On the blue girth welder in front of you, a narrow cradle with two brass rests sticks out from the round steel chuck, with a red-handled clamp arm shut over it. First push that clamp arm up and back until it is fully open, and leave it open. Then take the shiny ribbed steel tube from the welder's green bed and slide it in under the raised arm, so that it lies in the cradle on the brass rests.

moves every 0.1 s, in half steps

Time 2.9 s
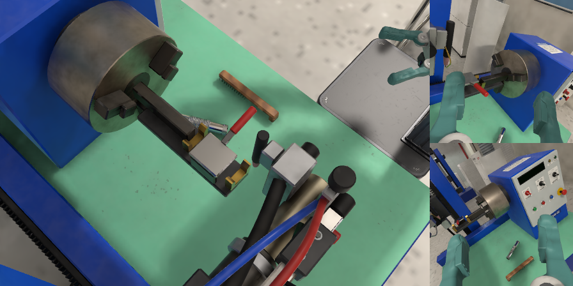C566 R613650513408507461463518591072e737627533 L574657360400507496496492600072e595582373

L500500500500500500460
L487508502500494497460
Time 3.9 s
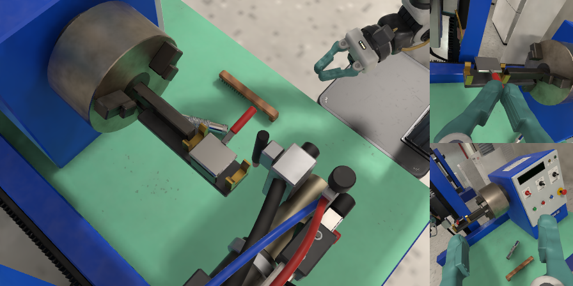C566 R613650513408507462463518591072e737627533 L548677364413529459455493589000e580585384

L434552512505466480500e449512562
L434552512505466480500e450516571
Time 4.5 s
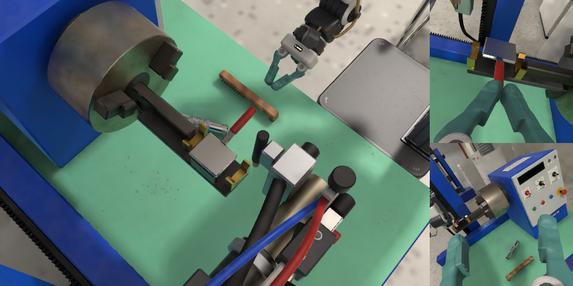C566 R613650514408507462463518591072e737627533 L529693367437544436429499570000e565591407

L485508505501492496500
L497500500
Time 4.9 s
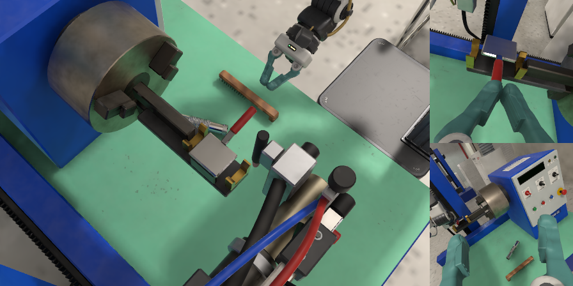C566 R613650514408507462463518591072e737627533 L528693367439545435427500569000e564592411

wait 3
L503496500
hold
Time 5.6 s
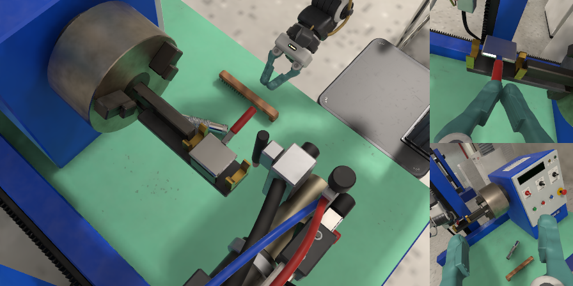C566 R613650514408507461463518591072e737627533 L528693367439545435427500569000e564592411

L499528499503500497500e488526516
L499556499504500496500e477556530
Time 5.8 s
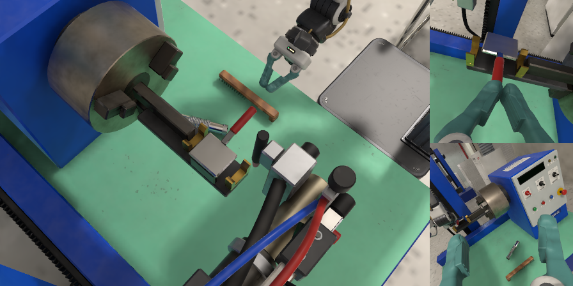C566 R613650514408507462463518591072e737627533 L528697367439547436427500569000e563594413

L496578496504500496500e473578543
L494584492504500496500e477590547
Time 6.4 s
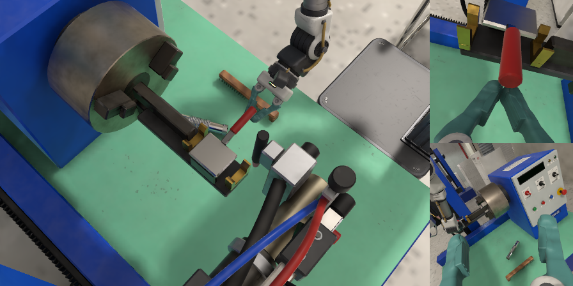C566 R613650514408507462463518591072e737627533 L521717360440550437428501569000e558618423

L478488477e500510517
L491460489e499480524
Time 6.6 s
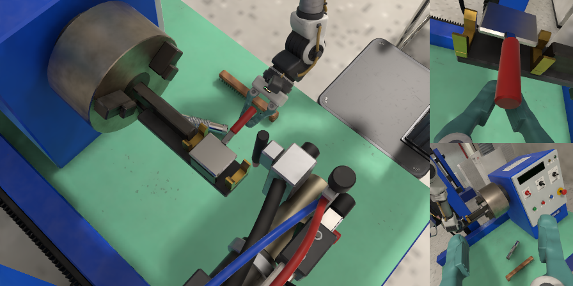C566 R613650513408507462463518591072e737627533 L519715358440550437428500569000e558620424

L494438492e500456517
L488430486503500500500e502446504
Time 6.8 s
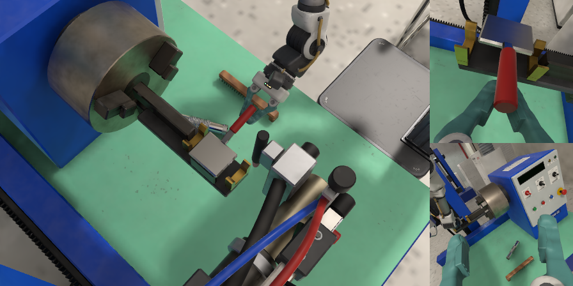C566 R613650513408507461463518591072e737627533 L518710357441551438428500569000e558616426

L477416478503500500500e505430494
L471416470501500499500e508434486
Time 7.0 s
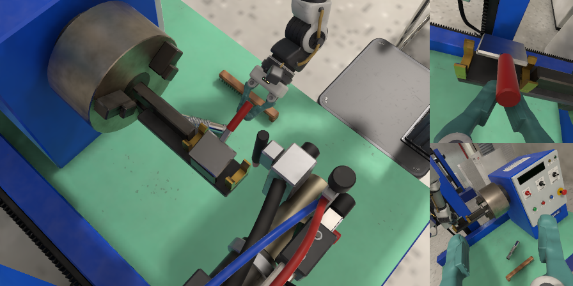C566 R613650514408507461463518591072e737627533 L516702355441552438428500569000e559609426

L461420460501500499500e509442476
L452426449503500497500e509454470
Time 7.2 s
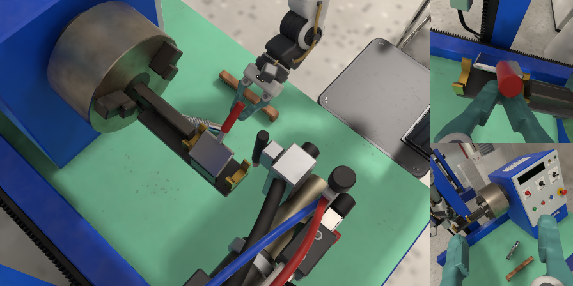C566 R613650514408507461463518591072e737627533 L512694350442553439427500569000e560603423

L446438444e505478472
L440448438501500499500e503492465
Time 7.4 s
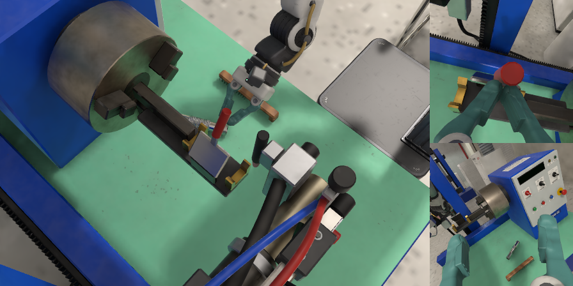C566 R613650514408507461463518591072e737627533 L506688344442554439427500569000e561600420

L439464437501500499500e503504450
L440478435503500497500e503518442
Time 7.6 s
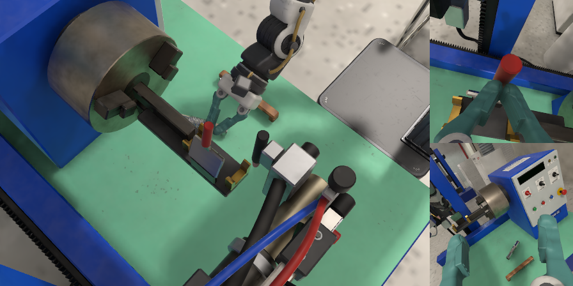C566 R613650514408507461463518591072e737627533 L499685337443556439427500569000e561600415

L447490442
L456498453503502500500
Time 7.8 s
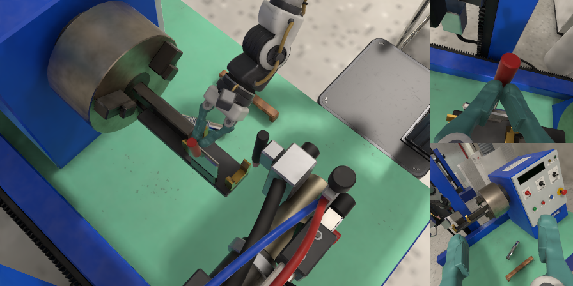C566 R613650513408507462463518591072e737627533 L494685331444557440427500569000e561603410

L468504467
L475504474500500500500
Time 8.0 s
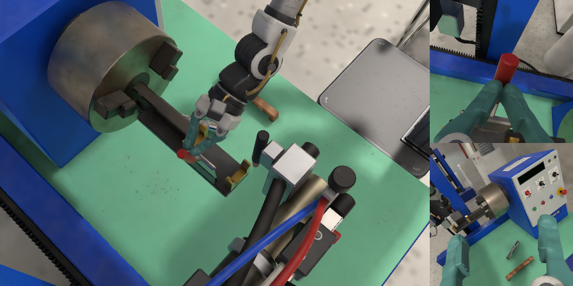C566 R613650513408507461463518591072e737627533 L491685328443557441428500569000e561606405

L481504479500500500500
L485504483
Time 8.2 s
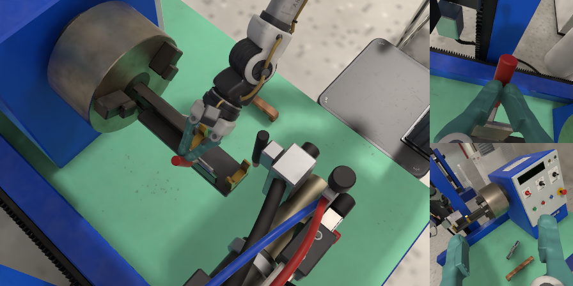C566 R613650514408507461463518591072e737627533 L489686326444557441428500569000e562609403

L493502490
L496502496500500500500
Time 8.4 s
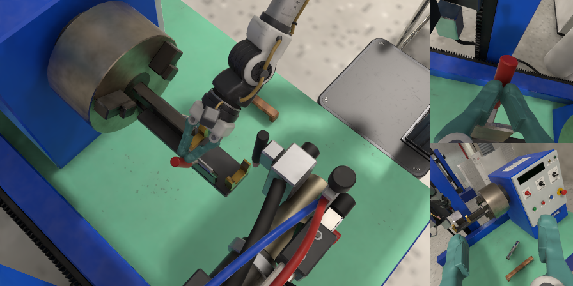C566 R614650514408507462463518591072e737627533 L489686326444557441427500569000e562611402

L496502496
hold
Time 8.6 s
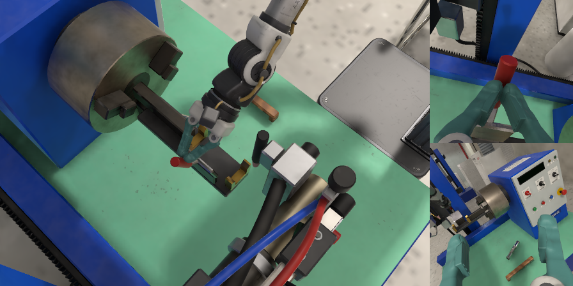C566 R613650514408507461463518591072e737627533 L489686326444558440427500569000e562611402

hold
L513504518501508499540
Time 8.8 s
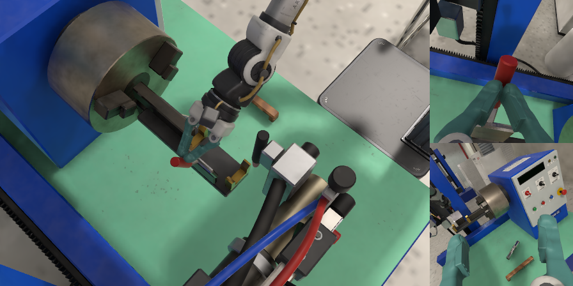C566 R613650514408507461463518591072e737627533 L489686326444557441428500569000e562611402

L534506543503516494540
L556506572503524489540
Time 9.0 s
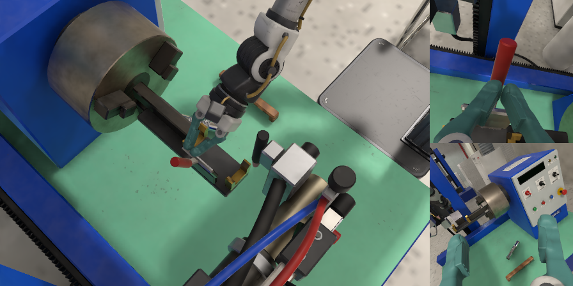C566 R613650513408507461463518591072e737627533 L493687331441560445432502574007e562605403

L569506590503530489540
L576508600504532487540
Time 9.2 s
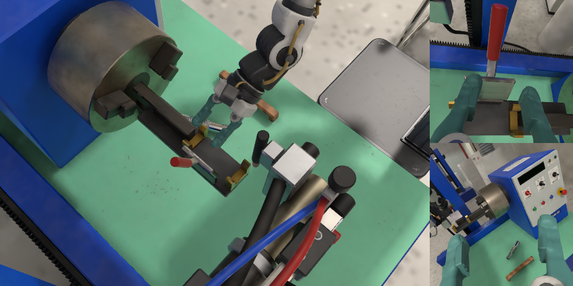C566 R613650513408507461463518591072e737627533 L500687341438562452441504581045e564597405

L576510600505532486532
L573510597505532486500
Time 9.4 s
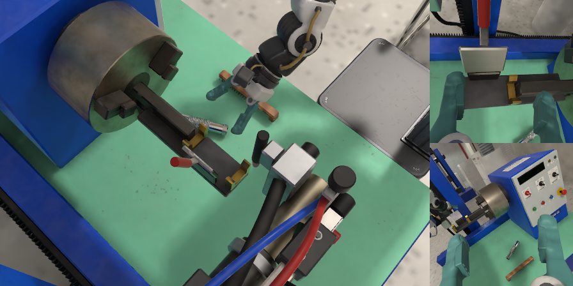C566 R613650514408507462463518591072e737627533 L507688351437566460451505587072e565591407

L571512600505532486500
L561520604505534486500
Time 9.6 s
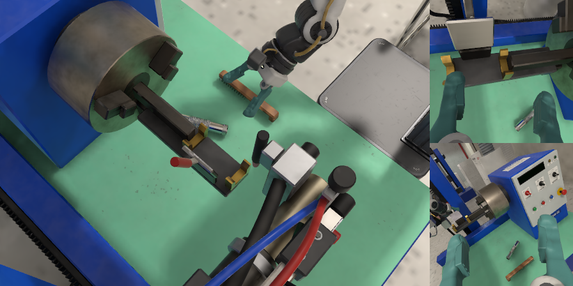C566 R613650513408507462463518591072e737627533 L514690361436570468461506592072e567586410

L548528609505536486500e500488538
L530538611505538483500e493502543
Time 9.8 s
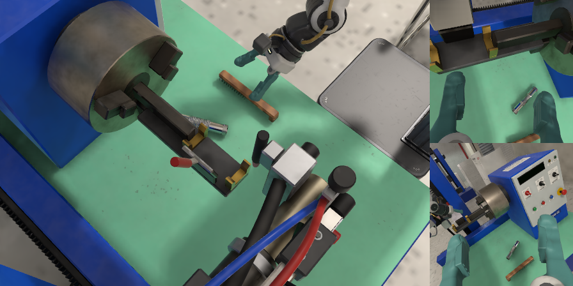C566 R613650513408507462463518591072e737627533 L518693372436573477474506596072e567585414

L509546610505538483500e488514536
L487554606504536484500e485526524
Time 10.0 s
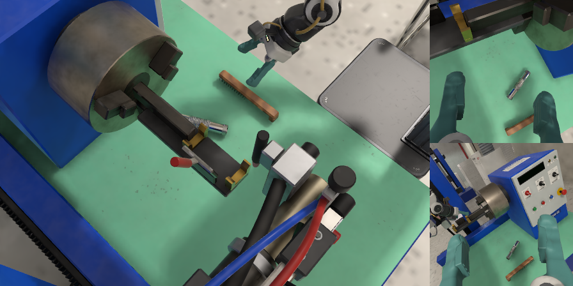C566 R613650514408507462463518591072e737627533 L518698383438577487487506599072e566586418

L472558597505534486500e484534517
L460562595505534486500e482542510
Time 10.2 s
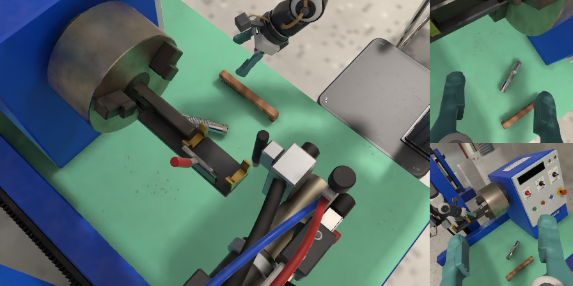C566 R613650514408507462463518591072e737627533 L514705393441581496500505600072e564590420

L453560588504532487500
L450558585504530487500
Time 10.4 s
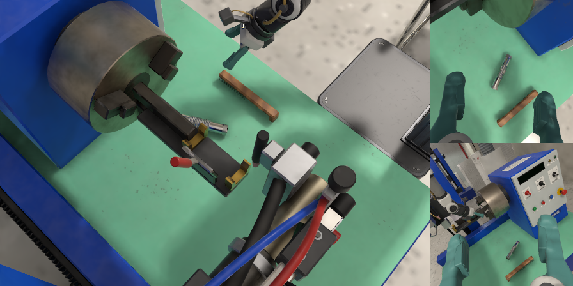C566 R613650514408507462463518591072e737627533 L509711402445583503511504599072e562595421

L451558583504530487500
L460550572504526490500
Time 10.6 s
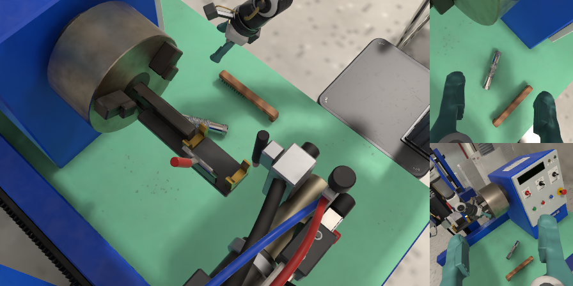C566 R613650514408507462463518591072e737627533 L504718411449586510522502598072e560601420

L470536555504520493500e493540469
L484518529
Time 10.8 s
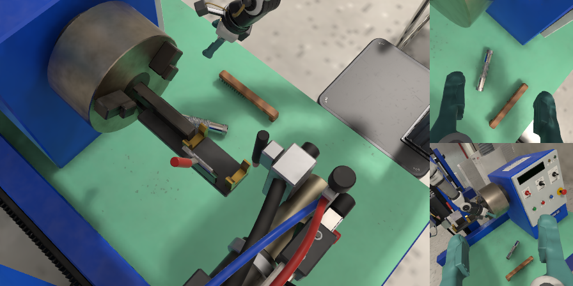C566 R613650514408507461463518591072e737627533 L501721416452587514528500596072e560605417

hold
L503498500500500500500
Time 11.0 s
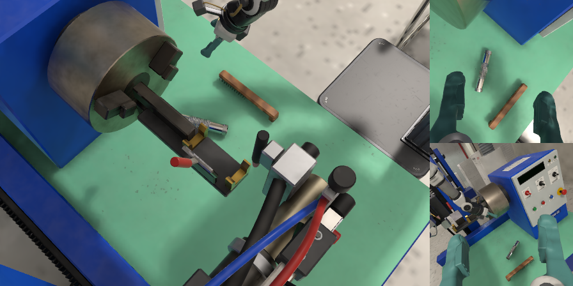C566 R613650514408507462463518591072e737627533 L500722417452587514528500596072e560606416

hold
hold
R501500499 L501500499
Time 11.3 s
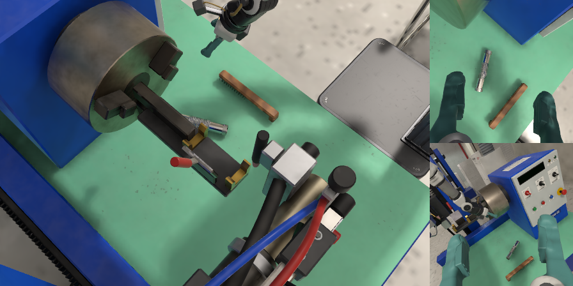C566 R613650514408507461463518591072e737627533 L501722417452587514528500596072e560606416

R501506499e500508500 L501506499e501508496
R503516500e500518500 L501514499e500516497
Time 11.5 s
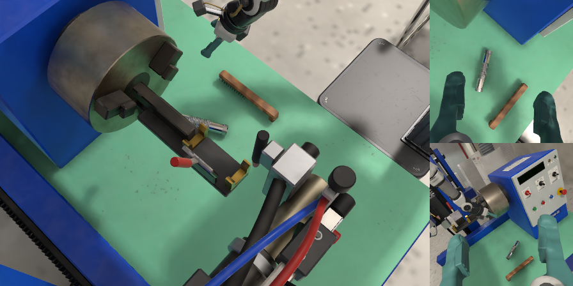C566 R613650514408507462463518591072e737627533 L501722416452587514528500596072e559607416

R503524500e500526500 L501522499e501524499
R503532500e500534500 L501530501e500532500
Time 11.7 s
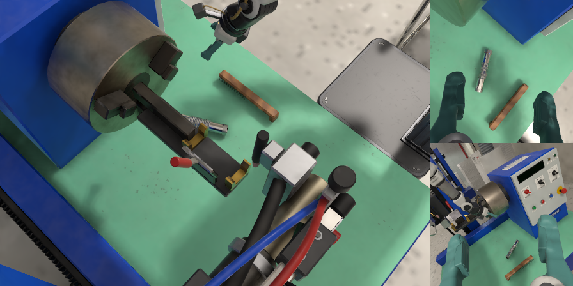C566 R613653514408507462463518591072e737630533 L500725416452587514528500596072e560610416

R501540499e500542500 L501540501e500542500
R503546500e500546500 L501546499e499548501
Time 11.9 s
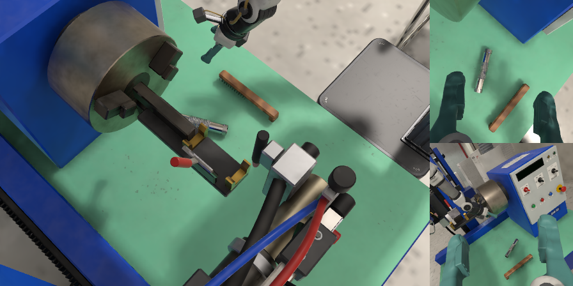C566 R613657514408507462463518591072e737634533 L500729417452587514528500596072e559614416

R503554500e500552500 L501554499e499556501
R503554500e499552501 L501552499e499554501
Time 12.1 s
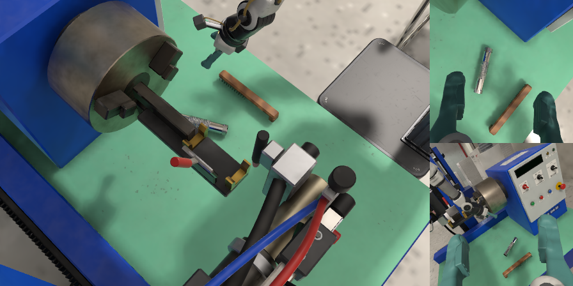C566 R613663514408507462463518591072e737640533 L500735416452587514528500596072e559620416

R501552499e499550501 L503550500e499552501
R501546499e499546501 L503544500e500548500
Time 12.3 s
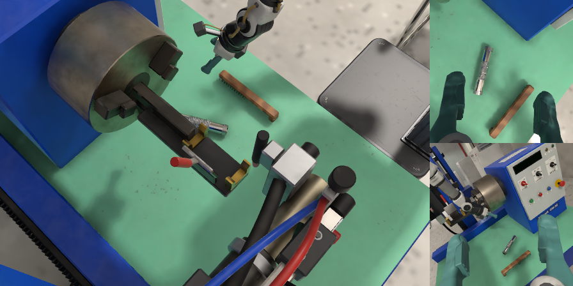C566 R613669514408507462463518591072e737645533 L501741416452587514528500596072e559625416

R501542499e500544500 L500542500e500544500
R503538500e500540500 L501538499e500542500
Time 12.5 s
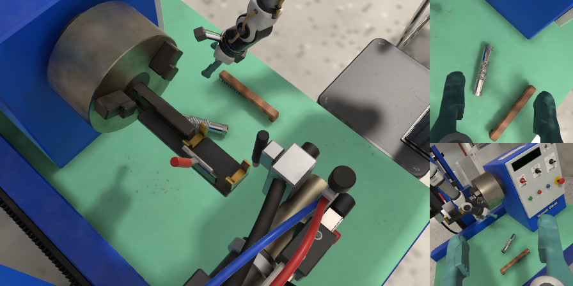C566 R613673514408507461463518591072e737650533 L500745416452587514528500596072e559630416

R503542500e500542500 L503542500e500544500
R503544500e500546500 L503542500e500546500
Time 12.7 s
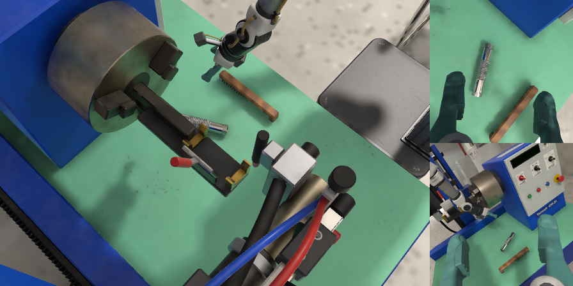C566 R613678514408507462463518591072e737654533 L501750416452587514528500596072e559634416

R501546499e500548500 L500544500e500546500
R501542499e500544500 L501542499e500544500
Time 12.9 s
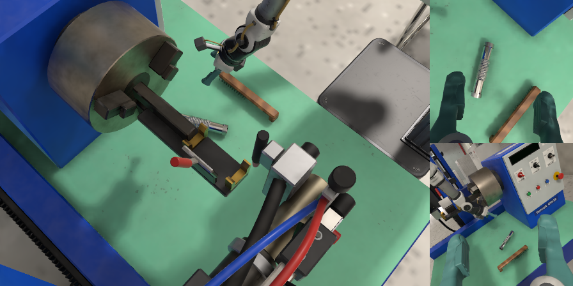C566 R613683514408507462463518591072e737659533 L500755416452587514528500596072e559639416

R501538499e500540500 L501538499e500540500
R503538500e500538500 L503536500e500540500
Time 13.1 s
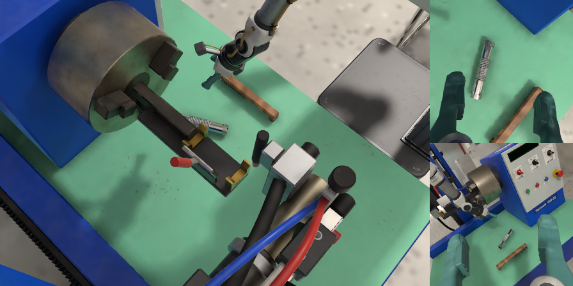C566 R613687514408507461463518591072e737664533 L501759416452587514528500596072e559643416

R503542500e500542500 L501542501e500544500
R503540500e500542500 L500540500e500542500
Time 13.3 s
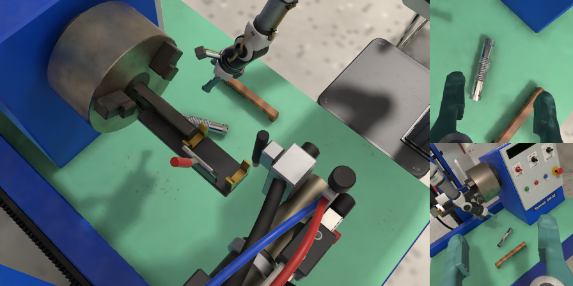C566 R613692514408507462463518591072e737668533 L501763417452587514528500596072e559648416

R501542499e500544500 L501540499e500542500
R501540499e500542500 L501538499e500540500
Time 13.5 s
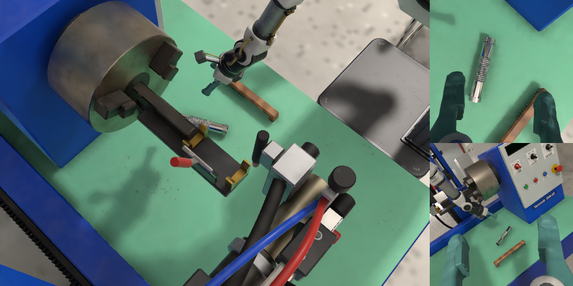C566 R613696514408507461463518591072e737672533 L500768416452587514528500596072e559652416

R503536500e500538500 L503536500e500540500
R503540500e500540500 L500540500e500542500
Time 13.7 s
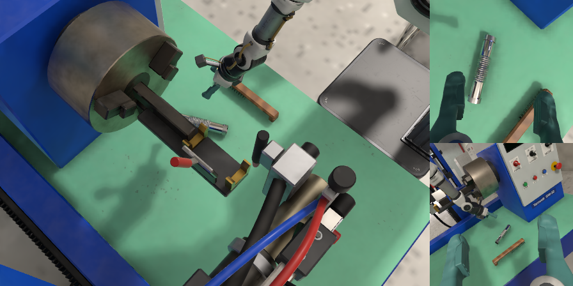C566 R613700514408507462463518591072e737677533 L501772416452587514528500596072e559656416

R501542499e500544500 L500542500e500544500
R500540500e500544500 L500540500e500542500
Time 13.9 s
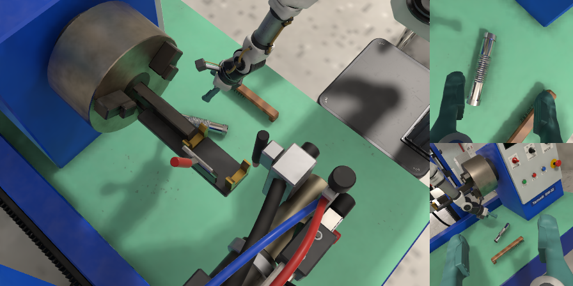C566 R613705514408507462463518591072e737681533 L500777416452587514528500596072e559661416

R501538501e500540500 L503538500e500540500
R503540500e500540500 L503538500e500540500
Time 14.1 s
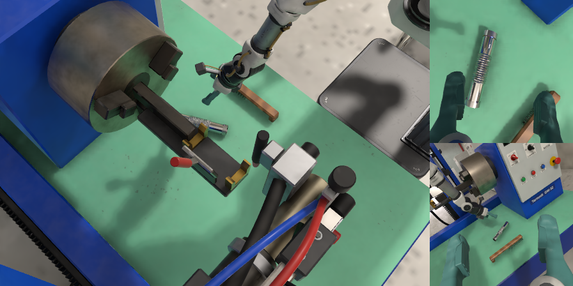C566 R613709514408507461463518591072e737686533 L500781416452587514528500596072e559665416

R501540499e500540500 L501538499e500540500
R501536499e500538500 L500534500e500538500
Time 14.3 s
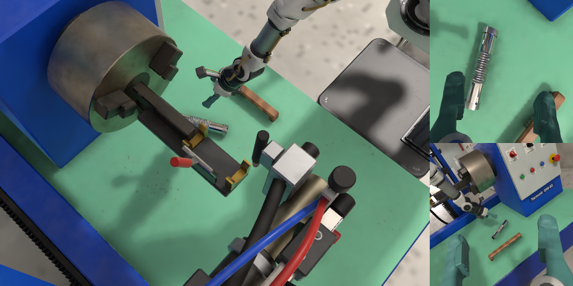C566 R613713514408507462463518591072e737690533 L501785416452587514528500596072e559670416

R503534500e500536500 L500534500e500536500
R503532500e501536501 L503532500e500536500
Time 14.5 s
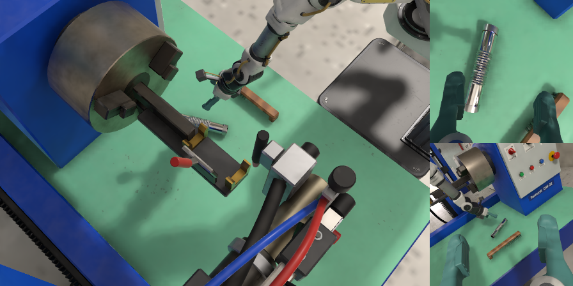C566 R613717514408507461463518591072e737694533 L500789417452587514528500596072e559673416

R501528499e501532501 L501526499e501530499
R501518499e500524500 L500518500e501520499
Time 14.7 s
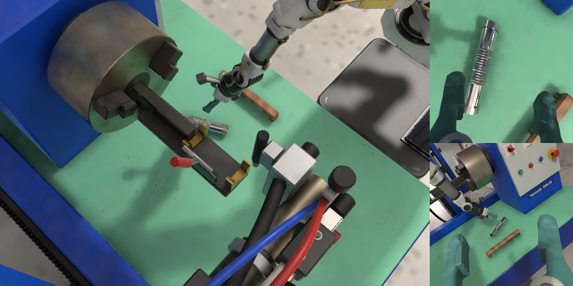C566 R613720514408507461463518591072e737697533 L501792416452587514528500596072e559677416

R503508500 L500508500e500512500
hold
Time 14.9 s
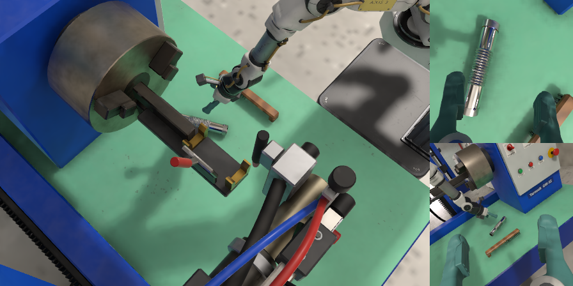C566 R613721514408507461463518591072e737698533 L500793416452587514528500596072e560678416

hold
R500500500
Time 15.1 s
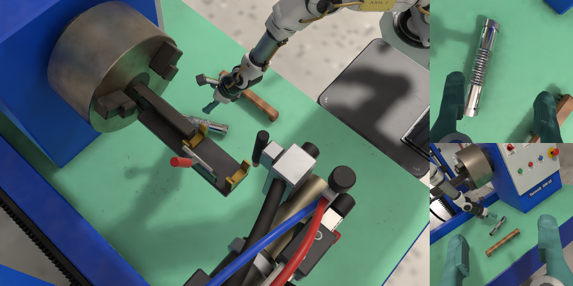C566 R613721514408507461463518591072e737699533 L501793416452587514528500596072e560678416

hold
hold
